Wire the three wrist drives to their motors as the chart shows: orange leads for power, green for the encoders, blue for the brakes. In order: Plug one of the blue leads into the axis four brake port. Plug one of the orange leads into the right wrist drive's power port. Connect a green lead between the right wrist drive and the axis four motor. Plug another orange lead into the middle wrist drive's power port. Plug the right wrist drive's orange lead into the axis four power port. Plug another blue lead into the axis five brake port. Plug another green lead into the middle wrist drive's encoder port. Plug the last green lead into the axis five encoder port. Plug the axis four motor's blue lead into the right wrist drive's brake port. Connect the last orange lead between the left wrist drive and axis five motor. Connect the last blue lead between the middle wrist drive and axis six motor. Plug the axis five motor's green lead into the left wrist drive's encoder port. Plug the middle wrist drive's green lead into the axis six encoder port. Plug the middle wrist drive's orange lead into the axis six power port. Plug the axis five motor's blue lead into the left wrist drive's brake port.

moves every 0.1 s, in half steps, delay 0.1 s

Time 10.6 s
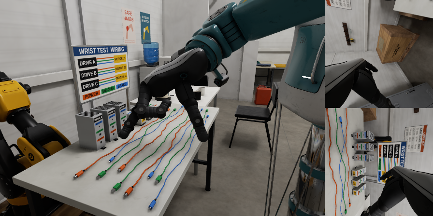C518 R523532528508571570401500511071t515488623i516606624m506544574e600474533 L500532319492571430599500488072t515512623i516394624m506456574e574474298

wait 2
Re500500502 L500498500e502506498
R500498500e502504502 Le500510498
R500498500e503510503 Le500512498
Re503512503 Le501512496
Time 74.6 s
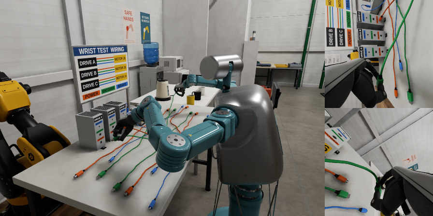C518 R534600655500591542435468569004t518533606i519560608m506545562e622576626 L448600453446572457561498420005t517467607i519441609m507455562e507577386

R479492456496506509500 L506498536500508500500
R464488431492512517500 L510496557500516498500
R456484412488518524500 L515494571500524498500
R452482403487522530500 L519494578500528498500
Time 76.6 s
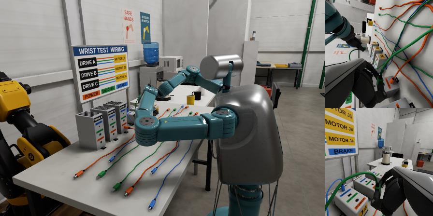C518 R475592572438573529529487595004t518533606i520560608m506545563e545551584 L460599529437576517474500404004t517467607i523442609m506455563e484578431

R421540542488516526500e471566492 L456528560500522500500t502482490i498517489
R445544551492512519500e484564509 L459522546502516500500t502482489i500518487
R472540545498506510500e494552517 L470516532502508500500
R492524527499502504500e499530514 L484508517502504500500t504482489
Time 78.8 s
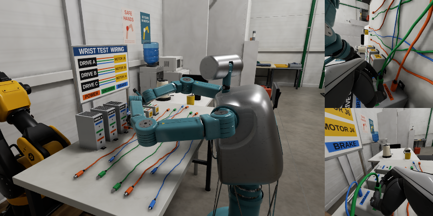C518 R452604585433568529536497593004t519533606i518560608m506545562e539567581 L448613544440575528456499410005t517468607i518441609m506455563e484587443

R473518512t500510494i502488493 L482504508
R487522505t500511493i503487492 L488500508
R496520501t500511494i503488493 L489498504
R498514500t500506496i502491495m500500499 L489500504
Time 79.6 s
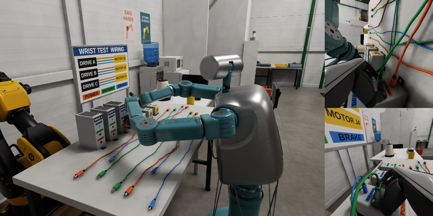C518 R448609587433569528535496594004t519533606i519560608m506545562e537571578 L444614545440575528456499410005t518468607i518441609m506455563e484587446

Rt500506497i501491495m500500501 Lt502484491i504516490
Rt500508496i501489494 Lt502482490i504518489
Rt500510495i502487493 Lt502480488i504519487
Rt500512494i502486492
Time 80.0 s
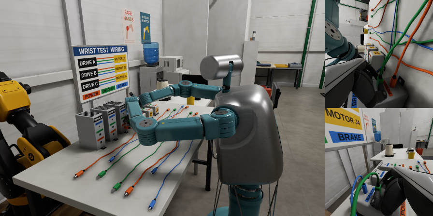C518 R448609587433569528535496594004t519533606i519560608m506545563e537571578 L444614546440575528456499410005t518468607i518441609m506455563e484587446

Rt501514492i503484490
Rt501515492
hold
hold
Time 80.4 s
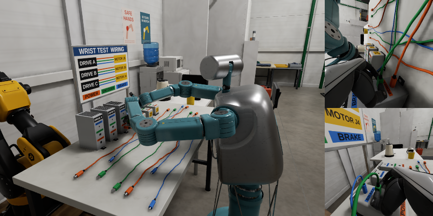C518 R448609587433569528535496594004t519533606i518560608m506545563e537571578 L444614545440575528456499410005t518468607i519441609m506455563e484587446

R498512500500500498500t501522486i505478484 L489500502t503473482i505525481
R497522497t502524483i506476481 L483500504t504471480i506527478
R497526497t502527481i506473480 L479502503t504471479
R497526497499500496500 L477502503500500502500
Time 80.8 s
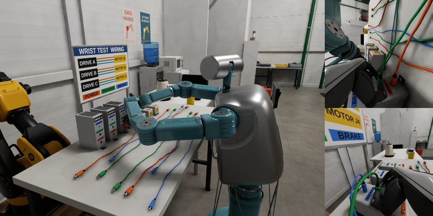C518 R448611587433569529535495594004t519533606i519560608m506545563e537572577 L443613546441575529456499410004t519467607i519441609m506455563e484587447

R495530497t502527482e496506489 L475502503
R495534497 L473502502502500500500i506528477
R495530497
R495526497
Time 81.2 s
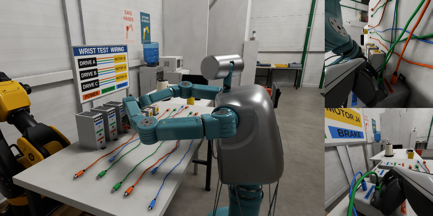C518 R448612587434569529535495593003t520534606i519560608m506545563e536573576 L441613546440575530455499411004t521467607i519441609m506455563e485587448

L482504500
hold
hold
R496510499497498497500 L492502498500498502500
R500496500495498497500 L502500498
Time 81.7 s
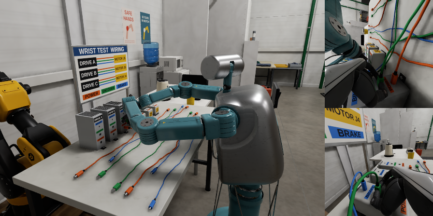C518 R448612587434569529535495593003t520534606i519560608m506545563e536572576 L441613546440574530455499411004t521467607i519441609m506455563e484587448

R500492500 L505500497
hold
Rt502524483i506475481 Lt501473481i506527479
Rt502527480i506473478 Lt502471478i507529476
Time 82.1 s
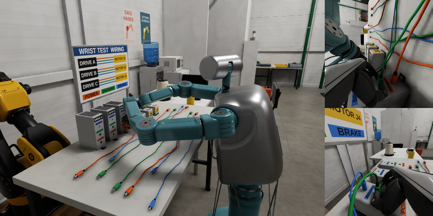C518 R448612587435571527535497594003t519534607i518560609m506545563e537572577 L441613546439574529455499410004t520467607i518441609m506455563e484587447

Rt503527480
R500496498500500502500 L502500498
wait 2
R500500500t502521486i505478485 L500500500
R500502500t500508496i501491496 L498500502t501478485i505522484m500501502
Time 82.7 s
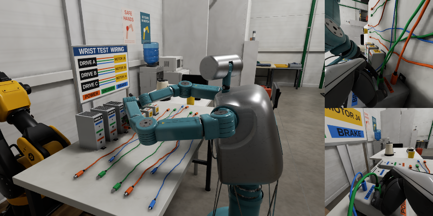C518 R448612587434570527535497594003t519534607i518560609m506545563e537572578 L441613546440574529455499411004t520466607i518441609m506455563e484587447

Rt500499500i500501500 L496500501t499493495i502506494m500502507
R500504498 Lt497506499i499493498m500500508
R505504495t500498500i500502500 L498494500t497508500i499491499m500501508
R512500494t500497500i500502500 L502486500t497509501i498490500m500500506
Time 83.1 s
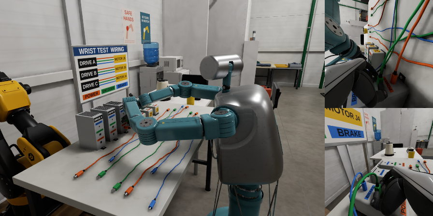C518 R449612586434570527535497594006t519532607i518562609m506545563e537572578 L441612546439574529456499410012t518472606i518434608m507456572e484587447

R523486491t500494500i500506499m500499502 L511480496t499504500i499495500
R536468487t499494500i499508498m500499505 L521472488500498500500i500499500e496480481
R551446481i499505499m500500506 L534460477500494500500t500499500i500501500
R563428475m500500506e526446532 L542454466500490500500
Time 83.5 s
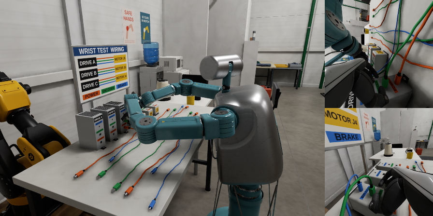C518 R457604583434570526534497594016t518526607i517569608m506545568e540567583 L446606543439574528458499409016t517474606i517432608m506456575e484583444

R566414480500500498500t499500500i500499500m500500506e528438529 L540460451500482500500
R562408489501498494500m500499505e531442527 L532472440500476500500
R556410504503494484500e537444529 L518484436500474500500
R553416520507488477500e542442530 L506490436500472500500
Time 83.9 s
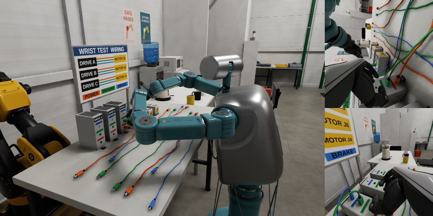C518 R469588581436573526532494595015t517526607i517568608m506544574e546555589 L451600532435573519471499404015t517474607i517432608m506456575e484580432

R550440534508484473500e547448535 L496496434498472500500e505496470
R548468543509482469500e552452534 L488500434498472500500e508496455
R547494554509480467500e558454535 L478504434500472500500
R550506560509480467500e563464541 L472502432500470502500
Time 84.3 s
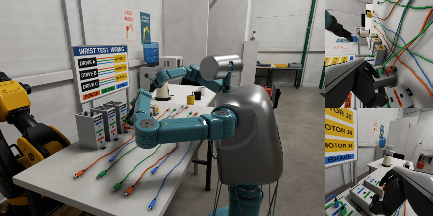C518 R479580590450583524517483597015t517526607i517568608m506544574e557545597 L449600518432573505492499400015t517474607i517432608m506456575e486579423

R554514563509480467500 L472504432500470502500
R553520565509480467500 L470506432498470500500
R551520565509482467500 L470506432498472500500
R551520565509482469500 L470504434500472502500
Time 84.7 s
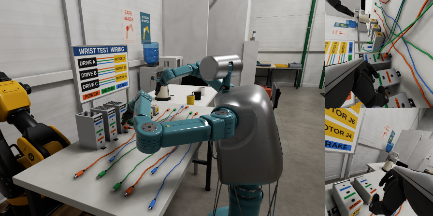C518 R491584603467591524498474597015t517526607i517568608m506544574e569544606 L443601503432573490513498401015t517474607i517432608m506456575e488579415

R551520565509480469500e557504537 L470504434500472502500
R553520565509480467500 L470506434500470502500
R553518565509480467500 L470504432500470502500
R551522565509480467500 L470506432500472500500
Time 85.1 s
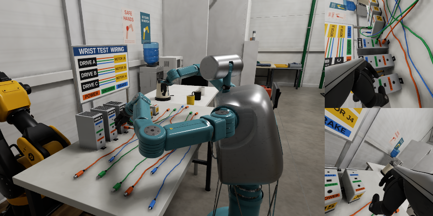C518 R503588617484595526478471593015t517526607i517568608m506544574e581545614 L437602488435572476533499406015t517474607i517432608m506456575e491580409

R551520565509480469500 L470504434500472500500
R551520565509482469500 L470504434500470502500
R551520565509482469500 L470506434498470502500e510494482
R552522563511480468500 L468508433498470502500
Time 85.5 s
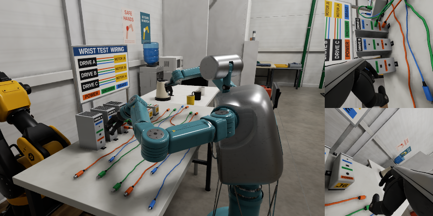C518 R514592631502595531459472587015t517526607i517568608m506544574e592550620 L431603474441572463552499415015t517474607i517432608m506456575e493580404

R552522563511480468500 L467508435500472502500
R550528562509480467500 L466514439500472500500
R548532560509480469500e546538516 L464518443500472500500
R547536558509480469500e544544516 L461524444500470502500
